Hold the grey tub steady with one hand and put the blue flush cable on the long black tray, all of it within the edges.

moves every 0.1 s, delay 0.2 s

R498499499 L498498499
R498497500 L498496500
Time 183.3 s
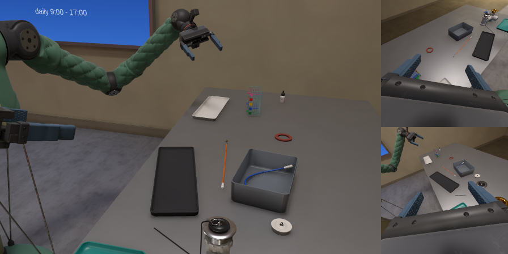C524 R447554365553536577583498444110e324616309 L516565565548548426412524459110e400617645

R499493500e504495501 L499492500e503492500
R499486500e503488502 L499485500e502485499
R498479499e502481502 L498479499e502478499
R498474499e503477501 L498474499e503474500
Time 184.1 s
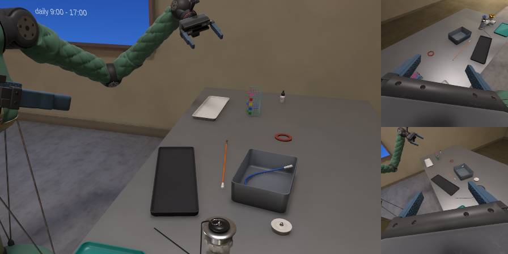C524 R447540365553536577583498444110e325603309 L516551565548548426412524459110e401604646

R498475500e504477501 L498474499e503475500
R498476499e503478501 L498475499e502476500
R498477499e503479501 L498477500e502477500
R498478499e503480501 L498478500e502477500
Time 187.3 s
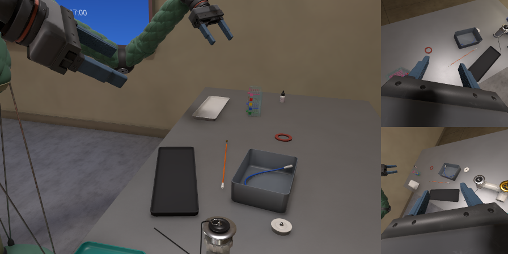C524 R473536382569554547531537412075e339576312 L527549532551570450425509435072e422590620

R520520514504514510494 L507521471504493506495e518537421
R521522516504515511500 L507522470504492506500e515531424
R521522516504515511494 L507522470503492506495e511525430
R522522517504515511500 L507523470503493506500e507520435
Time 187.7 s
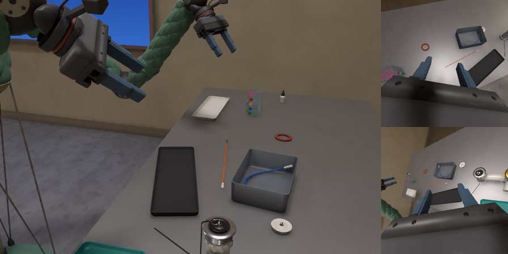C524 R482546388569563537507545411063e351579318 L531559520550576458431505428061e429607588

R523524518504515511495 L507524470503493506496e505516439
R523524518504515511500 L507524471503493506500e503512444
R523526519504515512495 L507524470503493506495e501511446
R524527519504515512500 L507524470503493505500e500508448
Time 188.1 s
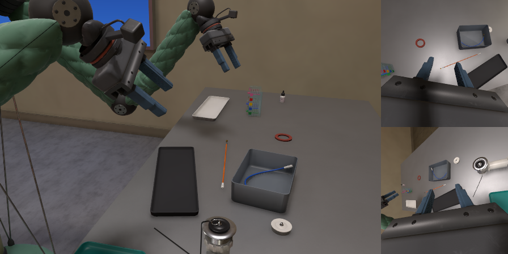C524 R492556395565571527480549415052e364582327 L534569508546582466438502421052e430615564

R524528519504515511494 L508524472503494505496e498507451
R525528520504515511500 L507524472503494505500e497505452
R525530521504515511495 L507525471503494505495e496504453
R525531521504515511500 L507525472503494504500e496502455
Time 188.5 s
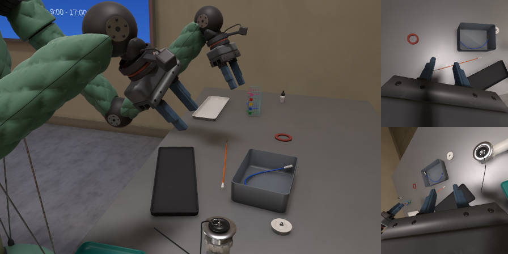C524 R503568403557580518455549426041e377586339 L538580496542587473445500416043e429618544

R525531521504515511494 L507524472503494504495e496501455
R527531523504515511500 L507524471502494505500e496498454
R527532523504515511493 L507524471502494505497e496496454
R527532522504515511500 L508524472502494504500e496494456
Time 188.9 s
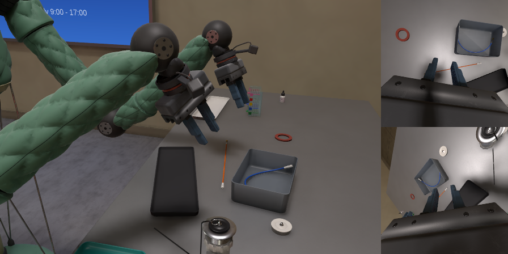C524 R514582412546588512433544440030e388588352 L542591484538590479453500412033e426619525

R527533523504515511497 L508525472503494504500e496493457
R527532523503514511500 L509523475503495503500e498491463
R527531522503512510500 L509519479502497502500e500491470
R524526519503510507500 L508514484501498502500e502491478
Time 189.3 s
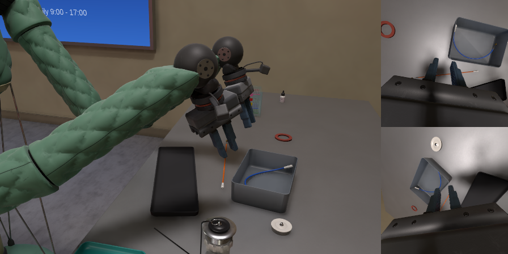C524 R526596421533594509416534459020e399589368 L546601472533593485460500408030e424617509

R517518513502507504500 L505509490500498501497e503493485
R508509507501504502500 L502504494500499500500e503495492
R502502502
hold
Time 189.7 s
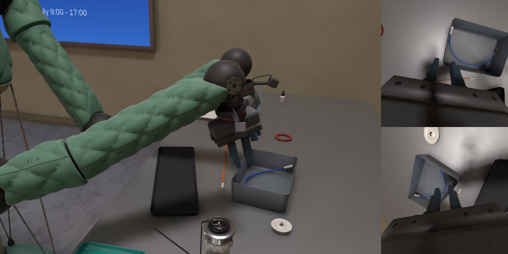C524 R534605427526596509409527469020e406588378 L549607467532594487462500408027e423615502

hold
hold
hold
hold
hold
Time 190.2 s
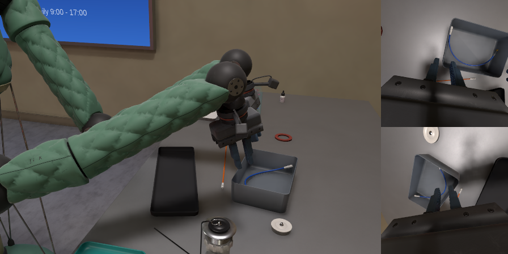C524 R534605427526596509409528469020e406588379 L549607467532594487462500408027e423615502

R498497500 L498497500
L498496500
R498497500
hold
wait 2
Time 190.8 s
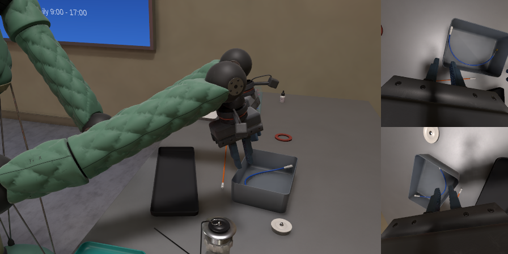C524 R534605427526596509409528469020e406588378 L548606467532594487462500408027e423615502

R500503500499499500500 L501503499e502496494
R502508501499498500500 L503509499e500496489
R504515502499497499500 L505517497e498495483
R505520502499497499500 L507522497e497494479
R505523502 L507521497e497493479
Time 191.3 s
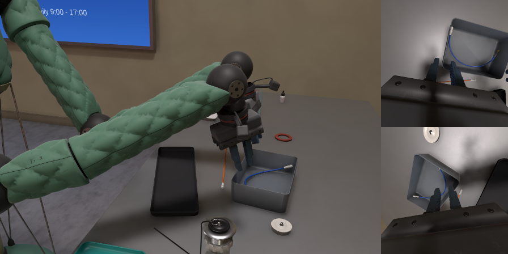C524 R535607427526596509410527467020e406588379 L550609467532594487462500408027e422615500

R506523502500499500500 L505517497e500494487
R505522502 L503512498
R505520502 L502509500501499500473
R504516502 L501504501
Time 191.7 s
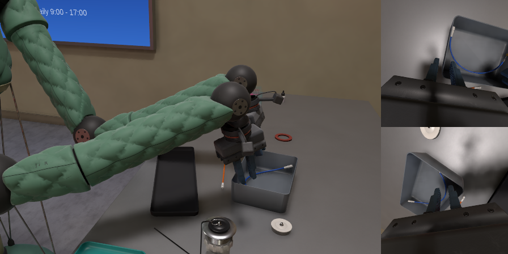C524 R538619428526596509411527465020e406590382 L553618466532594487462500408027e419614492

R502512501 L500500500500500500500
R501508501
R501507501
R501504501
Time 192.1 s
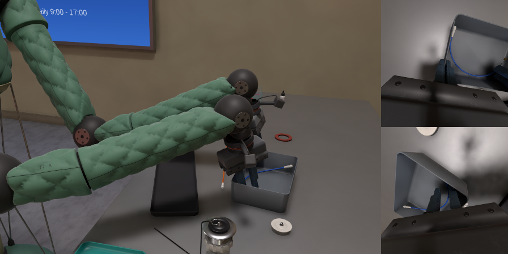C524 R539625429526596509411527465020e406590383 L553620466531594486462499408002e419614492

hold
hold
R499498500500500500480
hold
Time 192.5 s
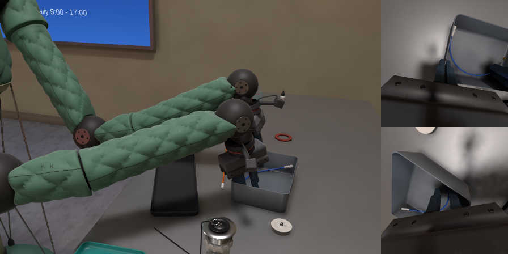C524 R540627429526596509411527465020e406591384 L553620466531594486462499408002e419614492

hold
hold
hold
hold
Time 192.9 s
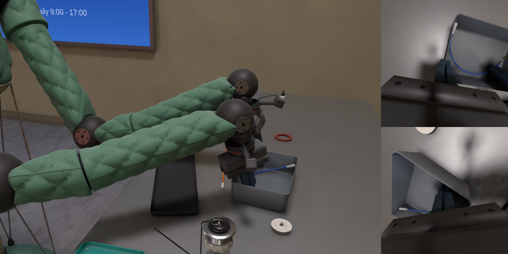C524 R540627429526596509410527465003e406591384 L553620466531594486462499408002e419614492

R498490500
R498481500e506495504
R499471500
R499466500
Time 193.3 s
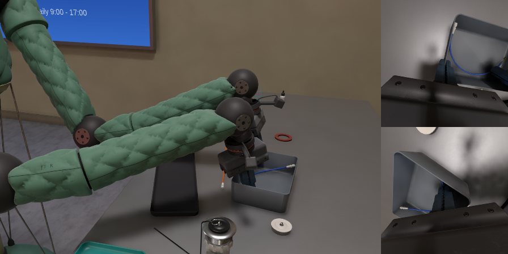C524 R540625429526596508410527465003e406590384 L553620466531594486462499408002e419614492

R498462498500501500500
R496459497
R493454494501502500500
R491448491502502500500
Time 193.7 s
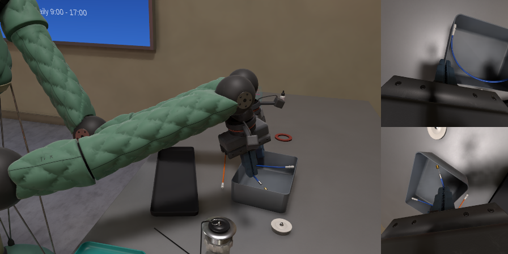C524 R539611428526596508410528466003e408587382 L553620466531594486462499408002e419614492

R489445490502503501500e509474482
R486449491502503501500e508474481
R477452493502503501500e501483480
R464465497502503501500e492490473
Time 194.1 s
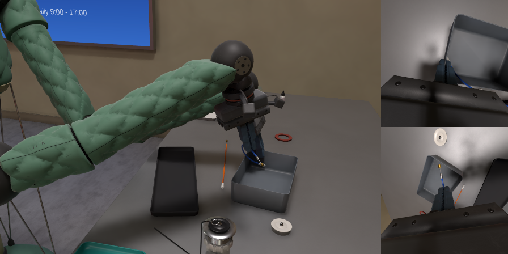C524 R535588425527596509409528470003e411578374 L553620466531594486462499408002e419614492

R454480502502503501500e484500472
R449495507502503501500e479504472
R449509516502502501500e478509477
R453514523501502501500e481513486
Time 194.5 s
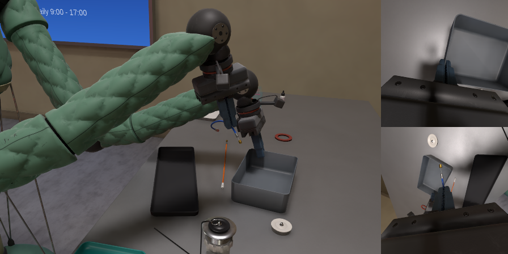C524 R518579425527596511408528475003e404578362 L553620466531594486462499407002e419614492

R460520529
R467521531501501501500 L500500501
R477517525
R485511517
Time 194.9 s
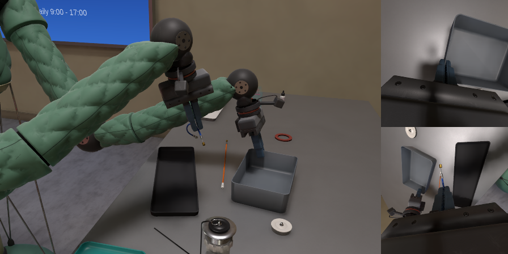C524 R502586435526596511407528477003e397584358 L553620465531594486462499408002e419614492

R492505508
hold
hold
hold
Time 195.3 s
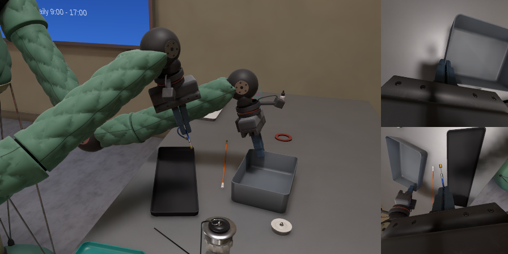C524 R498589439526596512407528477003e395587359 L553620465531594486462499408002e420614492

R499498501500501500500
hold
R499498501500500500500
hold
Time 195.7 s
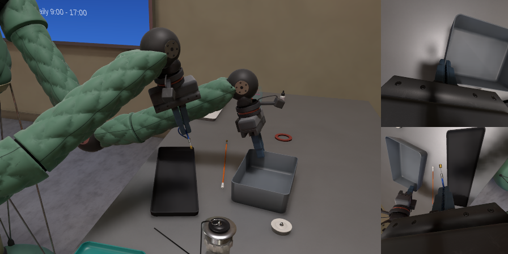C524 R498589439526596512406528478003e395587360 L553620465531594486462499408002e420614492

hold
R499499501
R499501500
R498506498498498499500
R496514495496496499500
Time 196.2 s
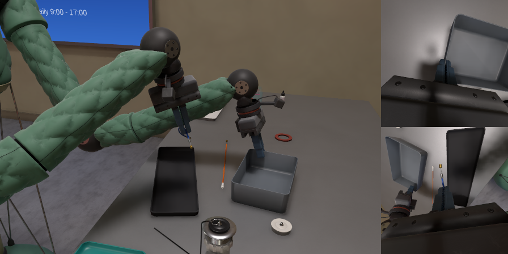C524 R498589439526596512407528478003e395587360 L553620465531594486462499408002e419614492

R493523492495494499500
R492530489496492499500
R492533489498492499500
R492534489499493499500
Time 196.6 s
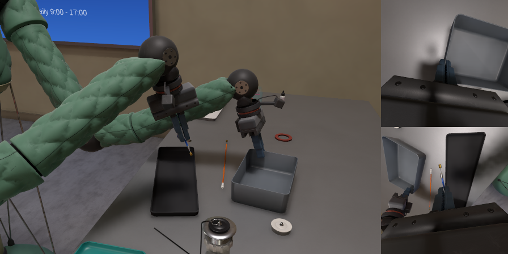C524 R496597436526596508409528470003e391589356 L553620465531594486462499408002e420614492

R492533491500494499500
R492532491500494500500
R492533491500493500500
R493530491500494500500
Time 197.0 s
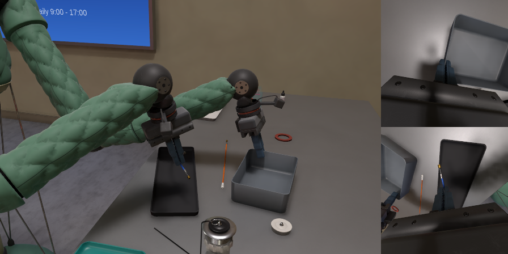C524 R494611432527596510412528461003e383593351 L553620465531594486462499408002e420614492

R494524494500496500500
R496518497500497500500
R497514498
R498511499
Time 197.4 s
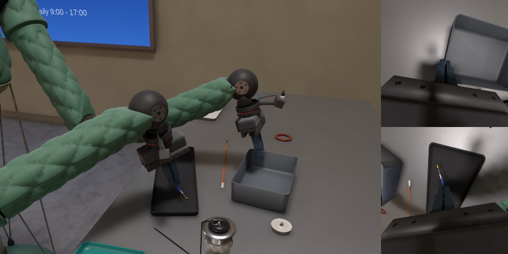C524 R491623429526596512415528455003e377596349 L553620465531594486462499408002e420614492

R499505501
hold
hold
hold
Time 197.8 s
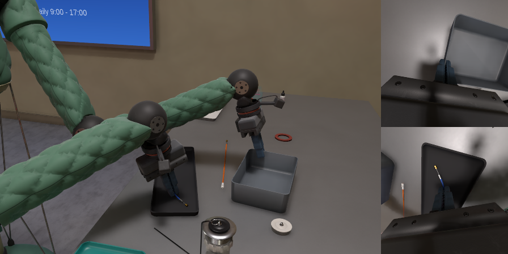C524 R491627428525596512416528454003e376597349 L553620465531594486462499408002e420614492

hold
hold
R500499501
hold
